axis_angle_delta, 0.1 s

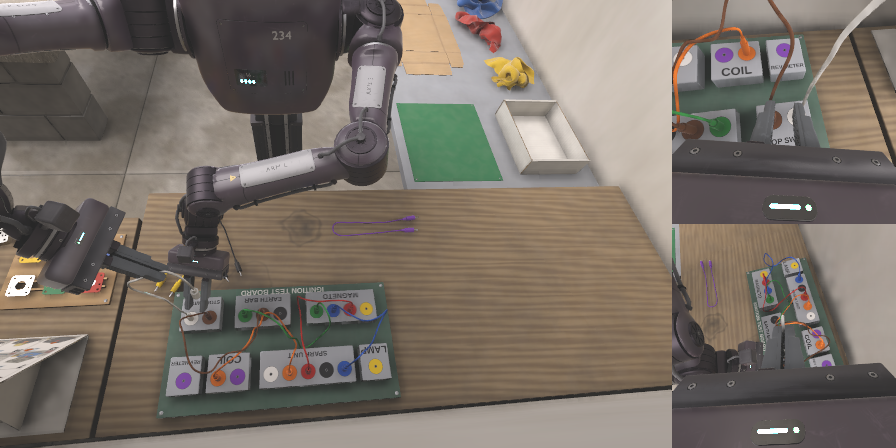R 560 -164 1228, 13 69 -71, 98 -19 0, 2. L 532 -174 975, 70 -16 -70, -23 -97 0, 20. Base. Camera 769 37 1722, -49 12 -87, 9 99 9

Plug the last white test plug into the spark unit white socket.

right position: 1.3 2.0 -1.0; rotation: 0.14 -0.80 -0.58 0.2; gripper: 0.0
left position: 1.8 5.3 2.8; rotation: 0.40 -0.11 0.91 0.2
base: 0.0 0.0 0.0
